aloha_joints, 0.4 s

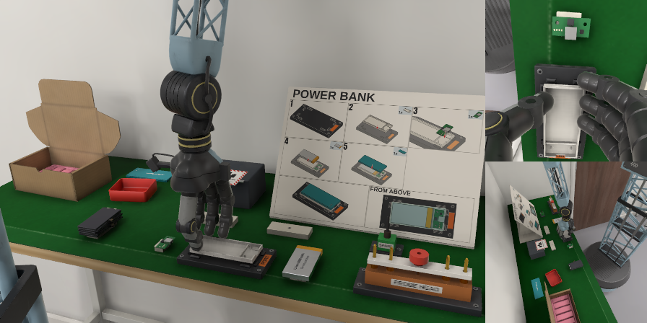R joints 43 81 2 112 6 -14 -27, 391 -281 51, 0 1 -100, 94 -35 0, 31, tips 0 -28 176, 30 22 177, 0 27 178, -30 27 178. Torso joints 912. Camera -477 -400 540, 93 4 -37, 2 -100 -5
[0.744, 1.415, 0.032, 1.963, 0.101, -0.236, -0.476, 0.20, 0.000, -0.028, 0.176, 0.030, 0.022, 0.177, 0.000, 0.027, 0.178, -0.030, 0.027, 0.178, 0.912]

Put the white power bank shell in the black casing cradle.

[0.743, 1.429, 0.031, 1.949, 0.100, -0.236, -0.475, 0.10, 0.000, -0.021, 0.173, 0.030, 0.021, 0.177, 0.000, 0.023, 0.177, -0.030, 0.022, 0.177, 0.912]
